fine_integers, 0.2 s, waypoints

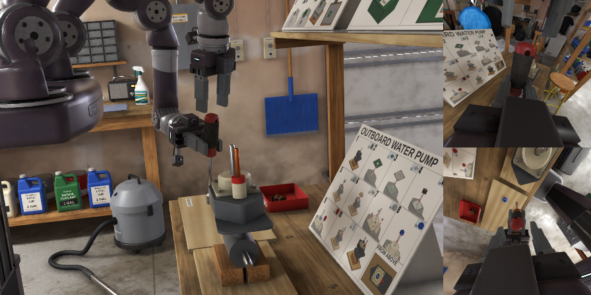R 392 39 362, -8 18 -98, -79 -61 -5, 55. L 383 59 259, 42 -89 -19, -90 -43 0, 29. Base. Camera 267 -1110 533, 12 97 -23, 99 -14 -7
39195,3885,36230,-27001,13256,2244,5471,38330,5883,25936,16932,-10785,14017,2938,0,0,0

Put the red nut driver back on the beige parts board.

39219,3770,36291,-27053,13274,2307,5471,38417,5926,26020,16996,-10744,14050,1942,24,-12,3
